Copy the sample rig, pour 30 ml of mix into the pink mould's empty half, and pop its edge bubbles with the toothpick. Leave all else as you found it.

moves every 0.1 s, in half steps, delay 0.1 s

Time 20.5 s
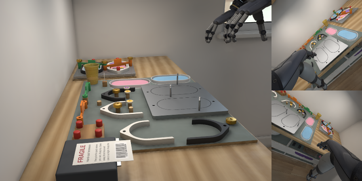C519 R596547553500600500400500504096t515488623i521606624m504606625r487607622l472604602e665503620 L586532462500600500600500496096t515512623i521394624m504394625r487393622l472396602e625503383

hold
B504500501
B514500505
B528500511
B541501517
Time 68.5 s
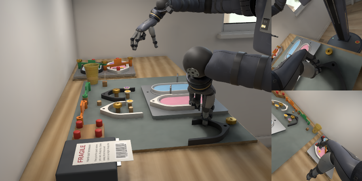C519 R508554566500600500407500464096t515489623i524604625m507604625r490540566l479539559e597510620 L548585423499600500463499407001t515464625i523448625m506448625r490460563l479461557e602539362

L499440498500500500500t502479492i498509496m499510495r500500497l500500498
L498422501t501483494i498507497m499508496r500500497l500500498
L502424511l500499498
L505444533t502480493i498508497m500509496r500499497l500499498
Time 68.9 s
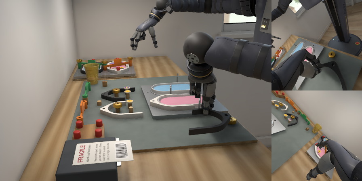C519 R508554566500600500407500464096t515489623i524604625m507604625r490540566l479539559e597510620 L548574424499600500463500407002t515464625i524448625m506448625r490460560l479460554e601536361

L507466557t502478492i497509496m500510495l500499498
L510486582t502476491i497511496m499511495
L511496599m499511494r500499499l500499499
L512500606t501480492i498509496m499510495e449516544
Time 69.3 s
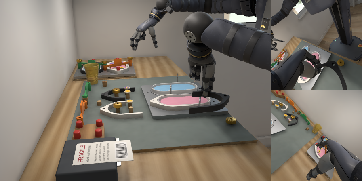C519 R508554566500600500407500464096t515489623i524604625m507604625r490540566l479539559e597510620 L549566435500600500463500407001t515464625i524447625m506448625r490459557l478459552e595536364

L513498607t501482494i498508497m500508496r499499499
L515500606t501480493m499509496r499498499
L515500606t501482494i498507497m500508496
L512500606t501480493i497508497
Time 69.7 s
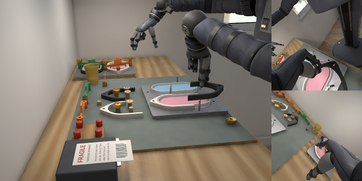C519 R508555566500600500407500464096t515489623i524604625m507604625r490540566l479539559e597510620 L552566458500600499463499407002t515464625i524448626m506448625r490458556l478458551e583540375

L512498606t502478492i497509496m499510495
L515498606t502476490i497510495m499511494
L515498606i498511495
L514500602
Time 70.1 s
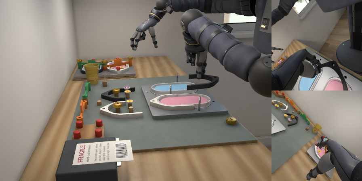C519 R508555566500600500407500464096t515489623i524604625m507604625r490540566l479539559e597510620 L555566481500600499463499407001t515464625i523448625m506448625r490457556l478458551e572543391

L512502593t501476491i498510496
L509516574
L508530552
L504540526
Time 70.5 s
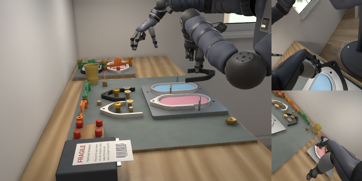C519 R508555566500600500407500464096t515489623i524604625m507604625r490540566l479539559e597510620 L558568502500600499463499407001t516464625i524448625m507448625r490457556l478458551e565545410

L501542507t501479492i497508497m498509495
L502528499t500482494i498507498m498508496
Li498507497
hold
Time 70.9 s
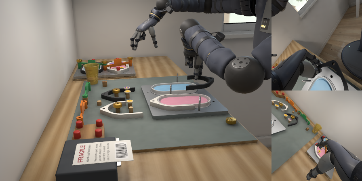C519 R508555566500600500407500464096t515489623i524604625m507604625r490540566l479539559e597510620 L558575505500600500463500407002t516464625i524447626m506448625r490457556l478458551e567548410

hold
hold
L501502502496506498500
L501506504495512497500
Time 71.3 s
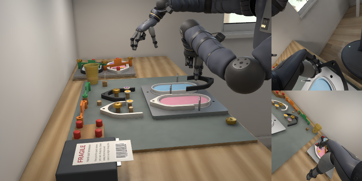C519 R508555566500600500407500464096t515489623i524604625m507604625r490540566l479539559e597510620 L558575504500600500463500407002t515464625i524447625m506448625r490457556l478458551e567548410

L502506506495514497500
L503506503493512498500
L501510502
L500516500
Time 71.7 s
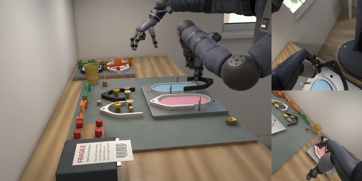C519 R508555566500600500407500464096t515489623i524604625m507604625r490540566l479539559e597510620 L559577505501600495455496411002t515464625i524447625m506448625r490457556l478458551e565547414

L500522500500502500500
L500522500
L500514500500500500500
hold
